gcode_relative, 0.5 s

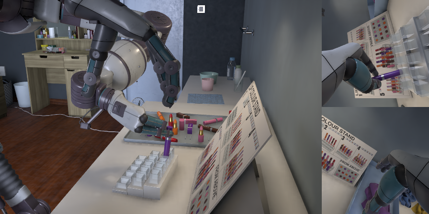R 622 -309 332, 0 0 -100, 100 0 0, 119, tips 21 -14 152, 30 130 154, 6 130 155. L 616 12 138, 74 51 -44, -60 80 -8, 2, tips 22 -41 154, 24 -72 155, 9 -55 84. Base. Camera 793 -796 462, -22 93 -30, 97 23 0

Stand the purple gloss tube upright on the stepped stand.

T2 G91 G1 X-6.2 Y-5.5 Z-8.7 A3.0 B-3.3 C0.3 S0.0
